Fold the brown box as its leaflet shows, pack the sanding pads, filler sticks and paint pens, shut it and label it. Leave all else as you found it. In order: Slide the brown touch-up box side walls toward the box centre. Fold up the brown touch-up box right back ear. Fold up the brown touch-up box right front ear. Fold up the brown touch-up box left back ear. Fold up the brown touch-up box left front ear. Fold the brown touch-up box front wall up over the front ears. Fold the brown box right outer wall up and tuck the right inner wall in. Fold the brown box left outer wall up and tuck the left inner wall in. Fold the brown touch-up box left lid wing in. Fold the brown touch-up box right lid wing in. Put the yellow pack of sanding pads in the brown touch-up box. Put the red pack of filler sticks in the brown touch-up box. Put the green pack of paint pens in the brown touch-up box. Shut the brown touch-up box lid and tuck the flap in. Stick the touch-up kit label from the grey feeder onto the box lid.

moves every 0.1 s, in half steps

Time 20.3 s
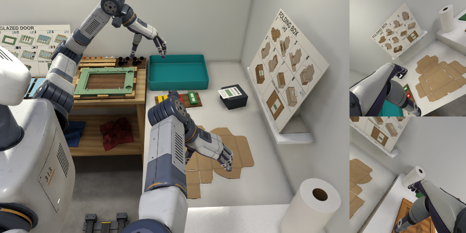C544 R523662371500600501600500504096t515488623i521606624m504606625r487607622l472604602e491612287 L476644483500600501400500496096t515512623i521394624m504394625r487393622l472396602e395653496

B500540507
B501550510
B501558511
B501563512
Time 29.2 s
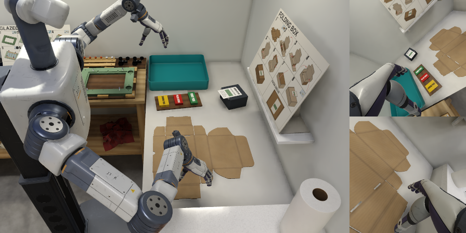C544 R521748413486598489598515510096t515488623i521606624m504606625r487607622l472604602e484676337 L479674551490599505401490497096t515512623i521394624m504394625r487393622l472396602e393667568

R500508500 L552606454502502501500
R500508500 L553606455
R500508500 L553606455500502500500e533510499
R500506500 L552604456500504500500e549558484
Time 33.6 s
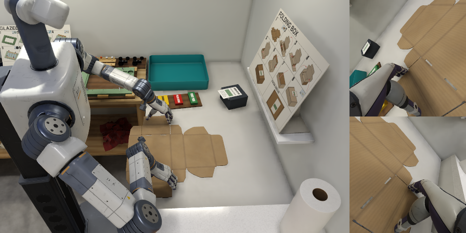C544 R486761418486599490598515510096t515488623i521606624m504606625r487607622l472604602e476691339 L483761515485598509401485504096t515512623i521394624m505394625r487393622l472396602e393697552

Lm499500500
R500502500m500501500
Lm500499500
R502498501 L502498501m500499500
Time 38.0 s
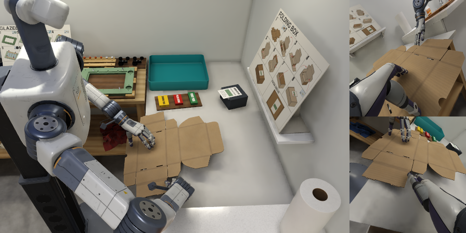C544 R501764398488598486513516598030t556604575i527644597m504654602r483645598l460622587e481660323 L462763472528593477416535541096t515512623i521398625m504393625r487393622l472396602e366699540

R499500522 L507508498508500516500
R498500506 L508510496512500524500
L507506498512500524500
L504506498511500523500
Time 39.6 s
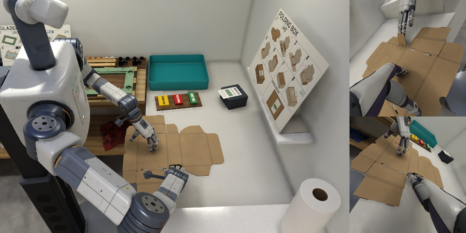C544 R499757409491599492518509598030t556604575i527644597m504653603r483645598l460622587e484658326 L464760471483598500411484542096t515512623i521398625m504393624r487393622l472396602e393708541

R490486557491508496500l500501498e524506538
R492498558491510496500i499499500l499502497e522520541
R491510556491510496500e518532543 Le510500503
R490522550492510497500l499502497e512540541
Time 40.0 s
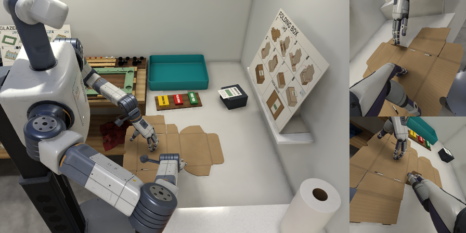C544 R496756421493599486524515596029t556604575i527643597m504653603r483645598l460622587e488662334 L464760471483599500411485542096t515512623i521398625m504393626r487393622l472396602e393708541

R492534541492510497500m500501498e509542542
R496532529492508497500m500501498 L493520502m501500501
R498518516
R496496502
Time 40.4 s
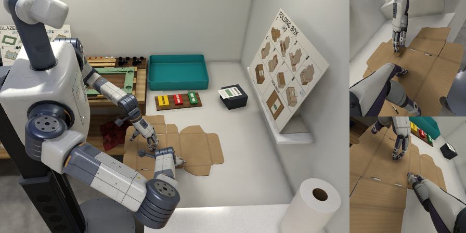C544 R495761427494598482530519594030t556604575i527643596m504654601r483645598l460621587e490669341 L464760471483599500411485542096t515512623i521398625m504394626r487393622l472396602e393708541

R486470495503502500500m501501499
R478450493507504498500m501501499
R474442495507504498500
R464456488507506498500m500499502 Lm500500501
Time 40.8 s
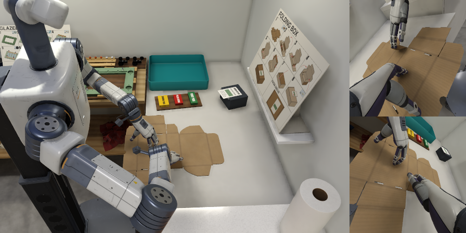C544 R490752426496599486532515593030t556604575i527643596m505655600r483645598l460621587e487666335 L464760471483599500411485542096t515512623i521398625m504393625r487393622l472396602e393708541

R446488472510510497500
R426514458514514495500i500500501
R418522452515516493500
R419522455514516495500e419542435
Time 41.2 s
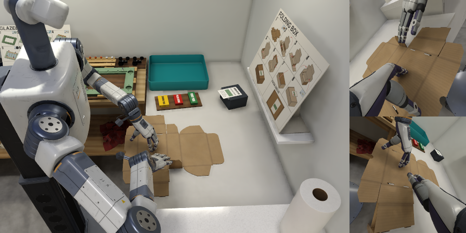C544 R477752419499600495541505591030t556604575i527643597m505654602r483645598l460621587e475674322 L464760471483599500411485542096t515512623i521398625m504393625r487393622l472396602e393707542

R419522455512516494500e415534440
R422522457513514492500e412528445
R420522456515514493500e404522444
R436518465512512494500e425514460
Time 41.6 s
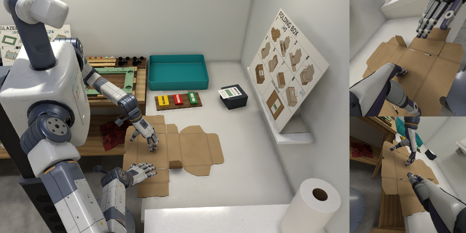C544 R460756410503600505551494586030t556604575i526643597m505654602r483645598l460621587e456680310 L464760471483599500411485543096t515512623i521398625m504393625r487393622l472396602e393707541

R466510482i500500499e460506480
R492504497
hold
hold
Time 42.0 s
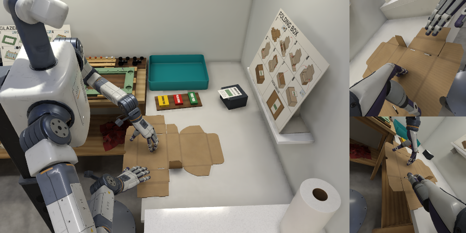C544 R455758408505600507554491584030t556604575i527643597m505654602r483645598l460621587e451681307 L464760471483598500411484542096t515512623i521398625m504393625r487393622l472396602e393707541

hold
hold
R504502501
Lm501501502
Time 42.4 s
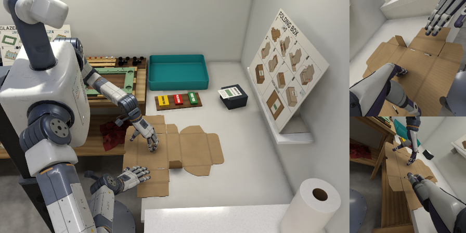C544 R455758408505600507554491584030t556604575i527643596m505654602r483645598l460621587e451681307 L464760471483598500411484542096t515512623i521398625m504393625r487393622l472396602e393707541

hold
hold
R471522479500504500500
R442546454503508500500
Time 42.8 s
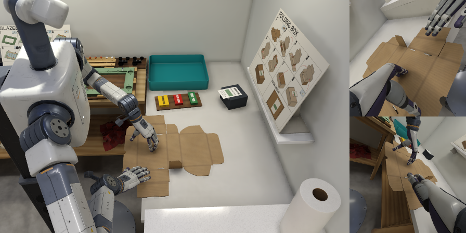C544 R454759407505600507554491583030t556604575i527643596m505654602r483645598l460621587e449681306 L464760471483599500411485542096t515512623i521398625m504394625r487393622l472396602e393707541

R426556443503508500500i500500501
R429556445501508498500
R447558464e468514496
R470560483500504500500
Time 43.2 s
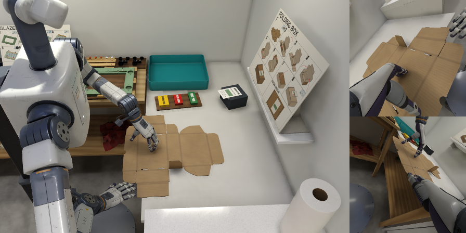C544 R439771396506599508559489580030t556604575i527643597m505654602r483645598l460621587e437683303 L464760471483599500411485542096t515512623i521398625m504393625r487393622l472396602e393707541

R488550509
R497534528
R500508544 Lm500501501
R499486552
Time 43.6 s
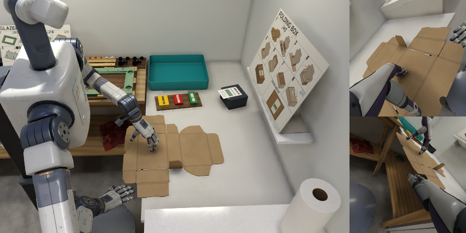C544 R437778401506599508560490580030t556604575i526643597m505654602r483645598l460621587e437690307 L464760471483599500411485542096t515512623i521398625m504393625r487393622l472396602e393707541

R502464541499498502500
R504448525496494502500e522494504
R504440518495492504500i500501499e528484499
R506440519495490504500e530486503
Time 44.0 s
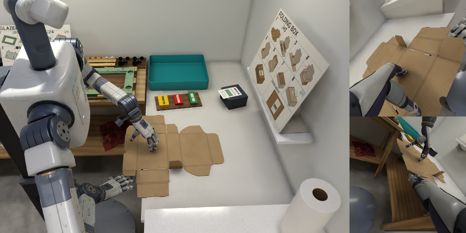C544 R437769407505600506557492582029t556604575i526642598m504653602r483645598l460621587e441691309 L464760471483598500411484542096t515512623i521398625m504393625r487393622l472396602e393707541

R507446530495490504500
R506456542494492505500i501502498
R505470551494492505500
R505486554495490504500i501501498
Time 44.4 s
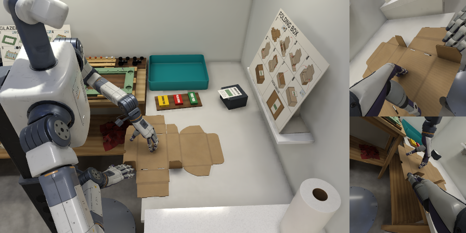C544 R438759415501600502552498585030t556604575i526644597m504653602r483645598l460621587e448693314 L464760471483598500411484542096t515512623i521398625m504393625r487393622l472396602e393707541

R505500554493490502500i501499501
R506514549492490504500i501500499 Lm500501502
R506528542492490504500i501502497
R507536535495490504500i500501498e527520545
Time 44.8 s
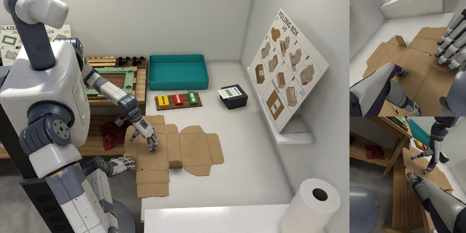C544 R439761423499600497546503589030t556604575i527643597m504653602r483645598l460621587e455700325 L464760471483598500411484543096t515512623i521398625m504393625r487393622l472396602e393707541

R505526521i499500500e519510529
R501506508i500499501e507504510 Lm501501502
R496476505501504498500e499502502
R493452510504506498500 L493516502
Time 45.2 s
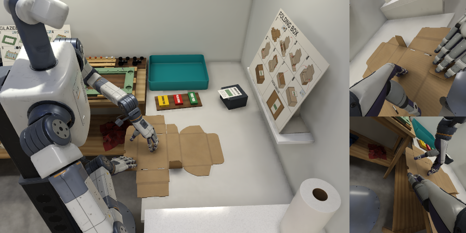C544 R439763427498600496544504590030t556604575i527643597m504653602r483645598l460621587e457702329 L464760471483599500411485543096t515512623i521398625m504394625r487393622l472396602e393708541

R489438514507506498500 L493496502
R495440516507508498500 L494474511501502508500
R520454527506518499500 L507464545502514504500
R545470540504528501500 L519466586504528498500m499500499
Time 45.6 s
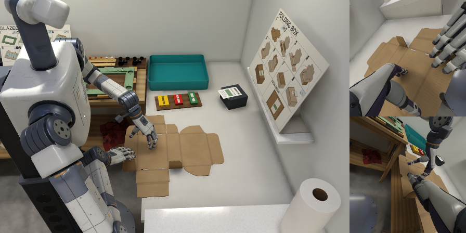C544 R438752430500600500549500587030t556604575i527643597m504653602r483645598l460622587e456704331 L464756473480598500412482544096t515512623i521398625m505394627r487393622l472396602e395704545

R559480548503532502500e517520547 L526472609505534494500
R563482549505532504500e519518551 L528474613503536492500
R564480548505534504500e516518549 L529474609500536493500m500499499
R564480545505534504500e509520552 L534474609502536494500
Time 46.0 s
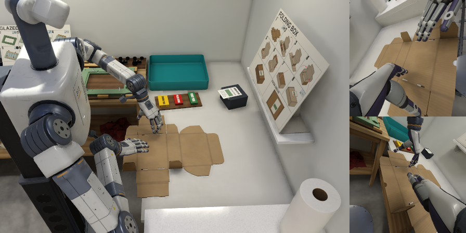C544 R452747441498600505570498571030t556604575i527643597m504653602r483645598l460622587e459708341 L470750498487599508427485566096t515512623i521398625m504394626r487393622l472396602e397683562

R562480544506534502500e508518553 L542484605501538498500
R557484544504532501500e507518555 L551496602499542504500
R542504548504524501500e501518553 L561504600497544508500
R522528551504514498500e493520550 L568508597496546509500
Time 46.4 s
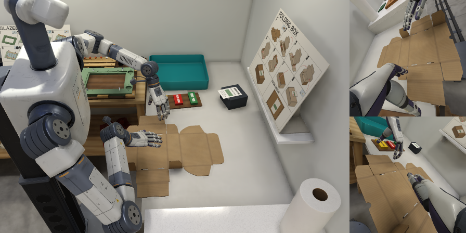C544 R463744451497600508584498554030t556604575i527643597m504653602r483645598l460622587e461712353 L481748520488599512449484584096t515512623i521398625m504393625r487393622l472396602e403676565

R505546551504506495500e488520543 L569512591496548509500
R497550548504502495500 L565510583497546508500
R496534532502500497500 L542506551498530506500
R499512512 L516504519
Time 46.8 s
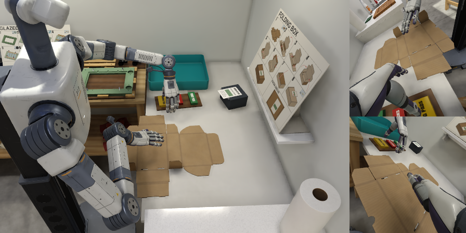C544 R464753461500599510585495552030t556604575i527643597m504653602r483645598l460622587e458715360 L493750536486598512476485596096t515512623i521398625m504393625r487393622l472396602e418684559

hold
hold
hold
hold
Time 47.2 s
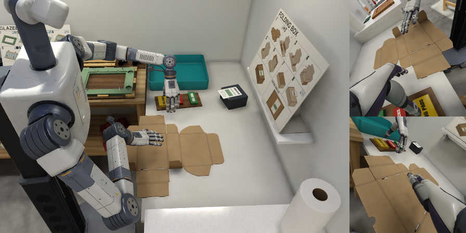C544 R464753461500599510585494552030t556604575i527643597m504653602r483645598l460622587e458715360 L493750537486598513477484596096t515512623i521398625m504393625r487393622l472396602e419684559

hold
L500502500
hold
hold
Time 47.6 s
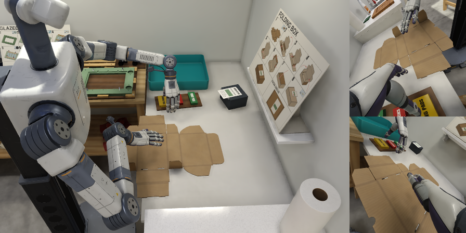C544 R464753461500599510585494552030t556604575i527643597m504653602r483645598l460622587e458715360 L493750537486598513477484596096t515512623i521398625m504393625r487393622l472396602e419684559

hold
Lt505497501i501494498
Lt534476502i502483493m500492499r500497499
Lt557446489i503473486m500479495r499488496l498496497
Lt552421469i504471480m500465486r497476488l494493495
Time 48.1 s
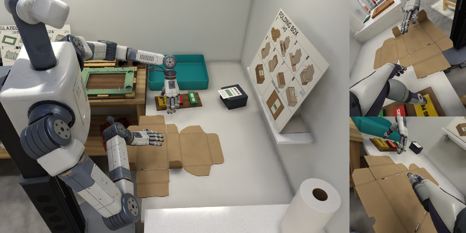C544 R464753461500599510585494552030t556604575i527643597m504653602r483645598l460622587e458715360 L493750537486598513477484596091t551489624i523382618m504383624r487388620l472395602e419684559

Lt514413454i504476480m501469484r496473484l491487489
Lt485436463m501480487l491485486
Lm500488489r498490492l494489489
Li501495494r499492492
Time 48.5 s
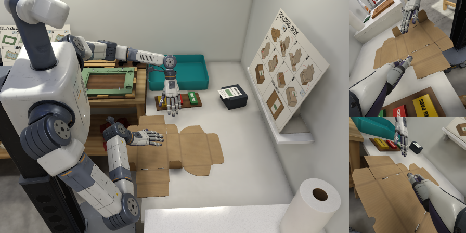C544 R464753461500599510585494552030t556604575i527643597m504653602r483645598l460622587e458715360 L493750537486598513477484596030t563401577i526360601m505350606r483361604l462383592e419684559

Lt492495498r499494493l498496496
Rt503498500i500499502l500501499 Ll498495494
Rt518481511i499491510m500493506r500491508
Rt521453530i498480518m501479516r502452523l502480514 Li500497496
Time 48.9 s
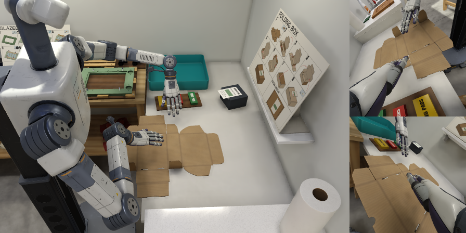C544 R464753461500599510585494552032t562599577i527641600m504652604r483642600l460622587e458715360 L493750537486598513477484596028t556396575i527359600m504347602r482356597l460379588e419684559

Rt499425543i498473521m502468520r505410504l511439514
Rt456411539i498474516m502463515r507412464l518422483 Lt501500500
Rt442430520i499483509m501474507r506449447l513444460
Rt460462504i499490504l510481464 Lt499500500
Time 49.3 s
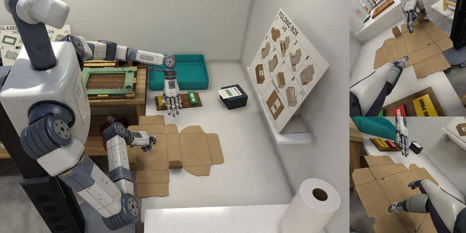C544 R464753461500599510585494552090t537505626i524610622m506610625r490541579l475541578e458715360 L493750537486598513477484596028t557397575i526359600m504347602r482355597l460379588e419684559

Rt484482497l504498483 Lt497499500
Rt492493498r500500497l502500494
Rt494496499l501500497 Lt499499500
Lt501500500
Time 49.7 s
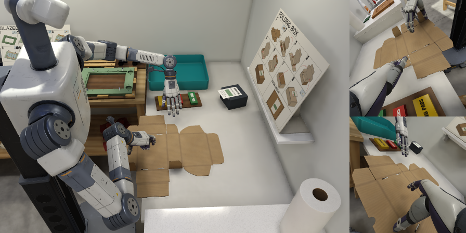C544 R464753461500599510585494552096t517488623i524606624m506607625r490540566l479539560e458715360 L493750537486598513477484596028t554396575i526359600m504347602r482355597l460379588e419684559

R498514499504500495500 L499510519
R497540498509500484500 L496530549t501500500
R495548496514500478500 L496542556t502501500l501500500
R494536495515500476500 L497540530l501500500
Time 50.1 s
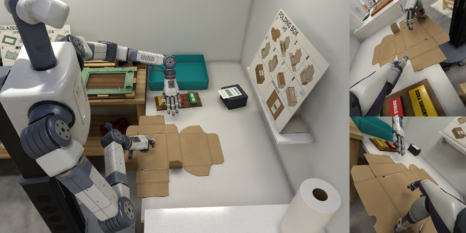C544 R464759460509598516584484551096t516488623i524606624m506607625r490540566l478539560e454717357 L493755544486598513477484596028t556396575i526359600m504347602r482355597l460379588e419685558

R494522495515500476500e477506481 L499536504
R492518494515500476500 L499536494t499499500l499500500
R494516495511500481500t499500500 L502532487l499497496
L504522471l499497496
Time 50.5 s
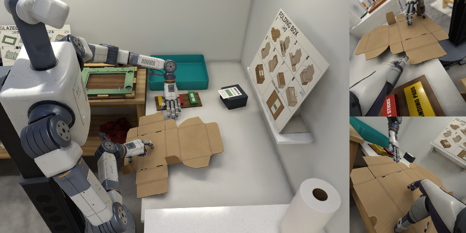C544 R463763460523594525581467549096t516488623i524606624m506607625r490540566l478539560e449718354 L493762545486598513477484596028t557397575i526359600m504347602r482355597l461380589e421688556

L502512460
L503504452
R504504501496500505500 L503500462
R508508503491500516500 L501500481
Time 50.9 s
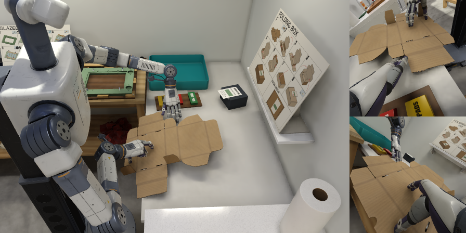C544 R463764460524594525580466549096t515487623i524606624m506607625r490540566l478539560e449718354 L493764535486598513477484596028t556396574i526359600m504347602r482355597l461380588e421690555

R508508506486500522500t499501500 L501500496
R506506505485500524500
R505506504486500522500m500499501
R506506502487498520500e524492515
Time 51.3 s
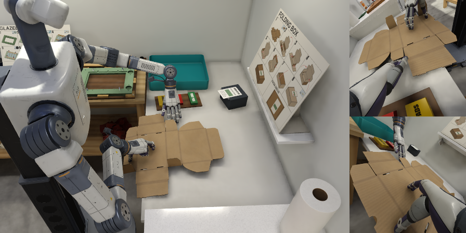C544 R463764460510598516585483551096t515487622i524606624m506607624r490540566l478539560e453718357 L493764535486598513477484596028t556396574i526359600m504347603r482355597l461380589e421690554

R506504502486498522500t499502501 Lm501499499
R508502503483500527500
R508500503479500532500m501499501
R504500501478498536500
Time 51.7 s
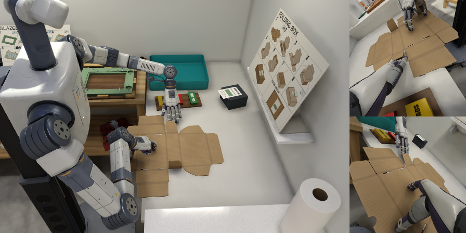C544 R464762461493600506586503551096t515489623i524606624m506606624r490540566l478539560e458716362 L493764535486598513477484596028t556396574i526359600m504347602r482355597l461380589e421690554

R502504501482498531500t500499500 L501496496496502499500m501499499
R498512499m501499502 L500488487488502496500
L498480476486498495500m501499498
R494518495494500508500m501499503 L495474469491496496500m501498498
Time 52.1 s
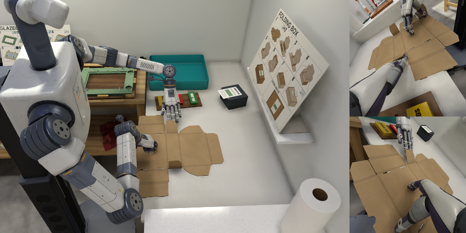C544 R465760461483598500585515551096t515488623i524606624m506606624r490540566l478539560e461715365 L493761532488599507476490597028t556396574i526359600m504347602r482355597l461380589e419690555

L496472462498494496500m501499498
L498472456504492495500
L496478448507490498500m501498497
L496488442507490498500m501498498
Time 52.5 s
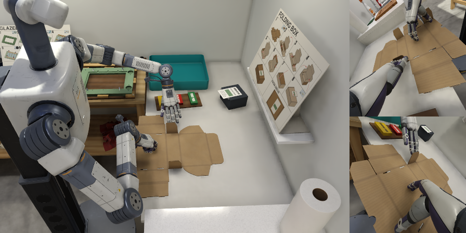C544 R465760461483599499585515551096t515488623i524606624m506607625r490540566l478539560e461715365 L492756523491599508471489595028t556396574i526359600m505348602r482355597l461380588e415688557

L497500443510490497500
L498512446510492497500m500499499
Rm501498502 L497526453510492497500
L495536459510492497500
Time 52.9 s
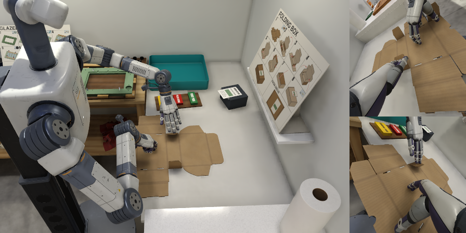C544 R465760461483599499585515551096t515488623i524606624m506607625r490540566l478539560e461715365 L491758512492599515464483592028t556396574i526359600m505346601r482355597l461380588e415691555

L497530473507494498500
L500516487
L496492499498498499500
L485468504496496499500
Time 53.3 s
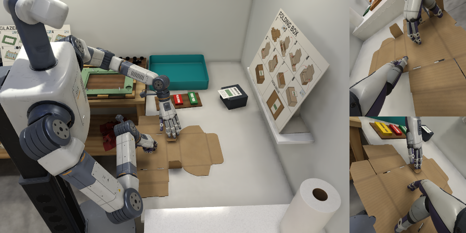C544 R465760461483599499585515551096t515488623i524606624m506607626r490540566l478539560e461715365 L490760508493598517461481590028t556396574i526359600m505346601r482355597l461380588e414693554

L476450505494496498500
Rm501498501 L474444505494496498500m500501500
R495514496499498504500e504498495 L459460512492492497500m500501501
R494500495505498494500e501498488 L439492525489488494500
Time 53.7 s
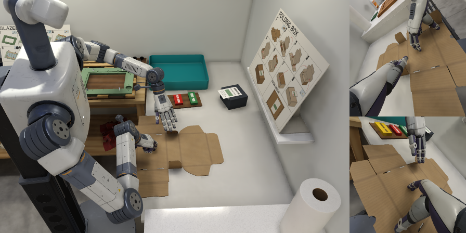C544 R465760461484599500585514551096t515488623i524606624m507607625r490540566l478539560e461715365 L484750509494599513457486589028t556396574i526359600m505347601r482355597l461380588e407685560

R497488498510498487500 L422514535488486493500
R507478500513496485500m500499500 L414520539486486492500
R532482501511488488500m499501499 L411520536486486492500
R562494504509480494500 L412520535486484492500
